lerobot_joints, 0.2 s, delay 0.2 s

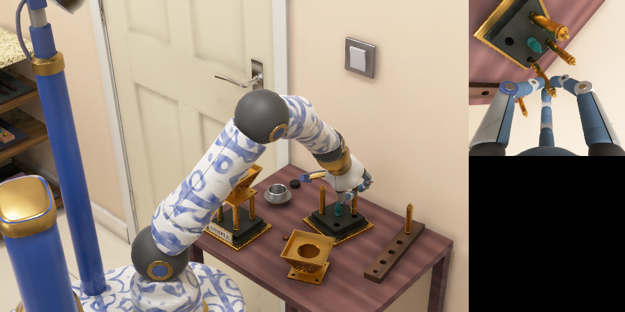R joints 19 33 41 112 -44 11 18, 593 185 121, 48 33 -81, 67 46 58, 10, tips 0 -12 145, 13 7 145, -12 6 146. Torso joints 498. Camera -175 -1080 1171, 29 79 -54, 92 -38 -5
{"j1.pos": 18.9, "j2.pos": 32.7, "j3.pos": 41.1, "j4.pos": 112.1, "j5.pos": -43.9, "j6.pos": 10.7, "j7.pos": 17.6, "grip.pos": 7, "thumb_x.pos": 0.0, "thumb_y.pos": -12.3, "thumb_z.pos": 144.7, "index_x.pos": 12.7, "index_y.pos": 6.7, "index_z.pos": 145.4, "middle_x.pos": -11.7, "middle_y.pos": 5.8, "middle_z.pos": 145.8, "t1.pos": 498.4}

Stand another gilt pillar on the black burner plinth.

{"j1.pos": 16.4, "j2.pos": 32.4, "j3.pos": 38.9, "j4.pos": 111.5, "j5.pos": -44.6, "j6.pos": 11.4, "j7.pos": 18.5, "grip.pos": 0, "thumb_x.pos": 0.0, "thumb_y.pos": -7.8, "thumb_z.pos": 142.6, "index_x.pos": 2.8, "index_y.pos": 3.6, "index_z.pos": 140.5, "middle_x.pos": -1.7, "middle_y.pos": 2.7, "middle_z.pos": 140.8, "t1.pos": 498.5}
